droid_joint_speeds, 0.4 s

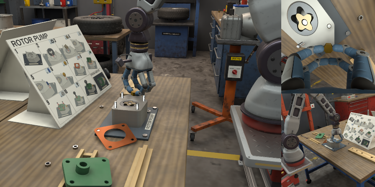R joints 8 20 127 0 33 31, 724 -61 66, 1 0 -100, 77 -64 1, 19, tips 18 -17 131, 18 18 132, -18 6 127, -18 -5 127. Torso joints 344. Base. Camera 554 849 405, 16 -92 -34, -98 -18 1

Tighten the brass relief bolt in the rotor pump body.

[-0.02, -0.02, 0.02, -0.02, -0.02, 0.32, 0.97, 0.000, -0.021, 0.010, 0.000, 0.035, 0.021, 0.000, 0.013, 0.006, 0.000, -0.011, 0.005, 0.000, 0.000, 0.000, 0.000]
